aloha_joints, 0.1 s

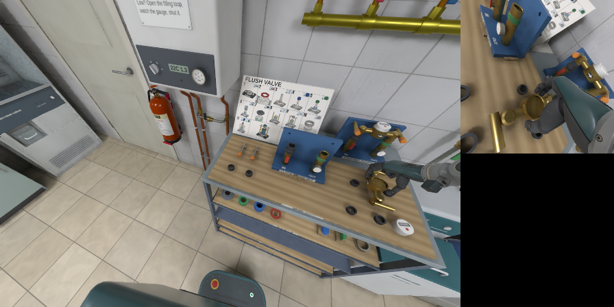R joints 101 75 -123 72 -50 42 125, 546 -479 930, 0 -2 -100, 86 52 -1, 65, tips 15 7 124, 24 88 125, 6 87 125, -10 40 66, -22 39 59. Torso joints 729. Base. Camera 130 10 1448, 64 14 -75, 21 -98 0
[1.757, 1.309, -2.145, 1.261, -0.873, 0.741, 2.190, 0.68, 0.015, 0.007, 0.124, 0.024, 0.088, 0.125, 0.006, 0.087, 0.125, -0.010, 0.040, 0.066, -0.022, 0.039, 0.059, 0.729, 0.000, 0.000, 0.000]

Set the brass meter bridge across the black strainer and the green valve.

[1.724, 1.305, -2.141, 1.256, -0.850, 0.715, 2.165, 0.58, 0.015, 0.011, 0.124, 0.024, 0.083, 0.125, 0.006, 0.083, 0.125, -0.011, 0.040, 0.066, -0.021, 0.039, 0.059, 0.730, 0.000, 0.000, 0.000]
